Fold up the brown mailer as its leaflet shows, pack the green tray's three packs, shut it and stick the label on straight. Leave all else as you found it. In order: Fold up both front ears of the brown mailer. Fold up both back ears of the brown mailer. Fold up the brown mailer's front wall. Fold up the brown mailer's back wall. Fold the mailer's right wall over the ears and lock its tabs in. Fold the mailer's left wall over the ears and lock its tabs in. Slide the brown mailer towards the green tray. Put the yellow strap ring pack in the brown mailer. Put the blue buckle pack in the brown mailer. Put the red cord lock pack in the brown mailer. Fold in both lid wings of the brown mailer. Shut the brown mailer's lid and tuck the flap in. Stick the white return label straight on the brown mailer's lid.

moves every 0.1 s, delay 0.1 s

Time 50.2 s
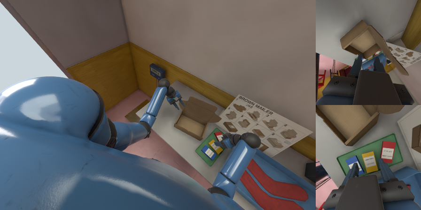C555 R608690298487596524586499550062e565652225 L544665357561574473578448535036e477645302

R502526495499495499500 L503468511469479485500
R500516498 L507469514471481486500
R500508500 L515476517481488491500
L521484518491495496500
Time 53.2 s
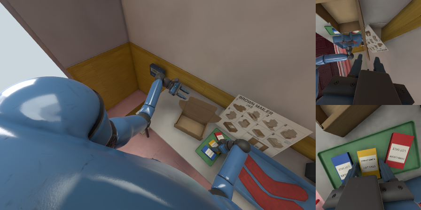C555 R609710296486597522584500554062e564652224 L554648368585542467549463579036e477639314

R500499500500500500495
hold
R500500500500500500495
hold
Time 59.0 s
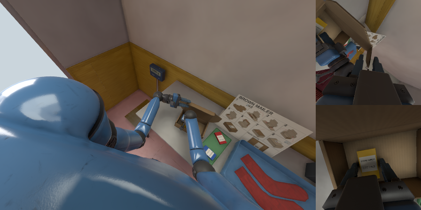C555 R562710344514597522585500448067e553645251 L558657357597522488525412540030e470650291

hold
hold
R500488500502500499500 L491497504499501500500
R499474499504501497500 L479495508498501501500
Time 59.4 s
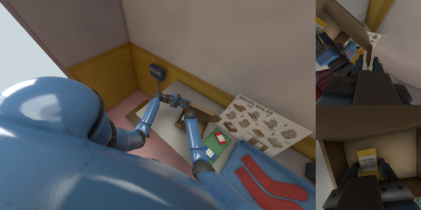C555 R562710344514596523585500448067e553645251 L557657358597522488525412540030e470650291

R498461498507501496500 L466496507498502501500
R500452495508499495497 L458501504500502502496
R510457480506490495500 L459511501507502510500
R520470463502480497500 L465520500516502520500
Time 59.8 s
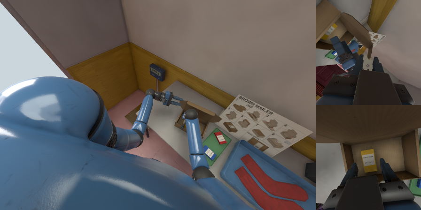C555 R562692342519592533587500450067e552647245 L542657360596525486529413540030e467650292

R528485451499472499500 L477523501523503528500
R532495446496467499500 L488522503526504532500
R533500444495465499500 L492520506527504533500
R532502443494466500500 L491518507526503531500
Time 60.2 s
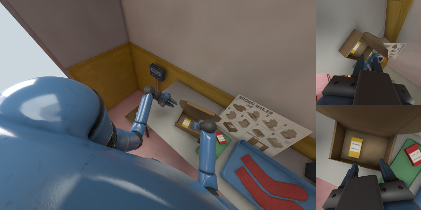C555 R574686321506593536600497491064e555653227 L532666362576565498565425509026e466651290

R532502443494466500500 L491514507522502526500
R532502443494466499500 L492510506517502521500
R530506447495468499500 L495507504512502514500
R526513453495472500500 L497505502508501509500
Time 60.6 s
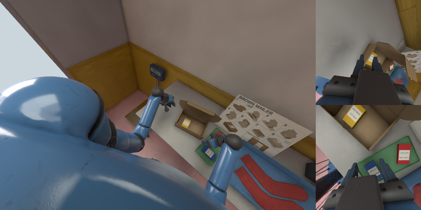C555 R588686296490596528591498541064e555654215 L529672364548586519588454487026e469651287

R518522468496481500500
R510529484498490499500
R503525494499496499500 L500500500500500500500
R501516498
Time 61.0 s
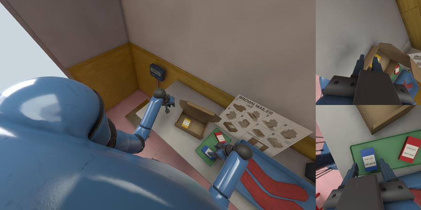C555 R594696285484596521579500562064e554654213 L528673365544587523590459484026e469652285

R500508499
hold
hold
hold
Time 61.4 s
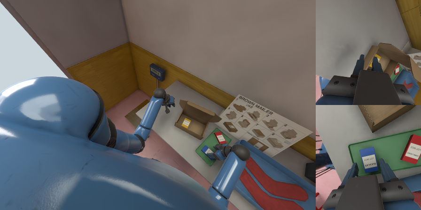C555 R594699285484597520578500562064e553654212 L529673365544587523590459484026e470652285

R500506501500498500500
R500514501500497500500
R500519500500497500500
R500521500500497500500
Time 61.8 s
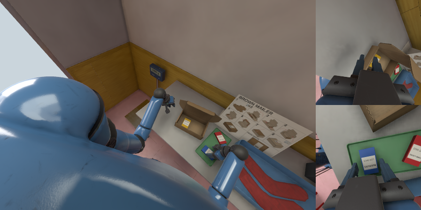C555 R594703285483597520577500564064e553654212 L529673365544587523590459484026e470652285

R499517500
R499511500
R500506500
hold
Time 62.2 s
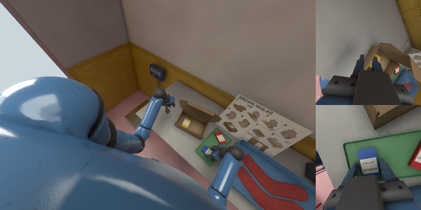C555 R594710285483597519575500566064e553654212 L529673365544587523590459484026e469652285

hold
R500499499500500500495
hold
hold
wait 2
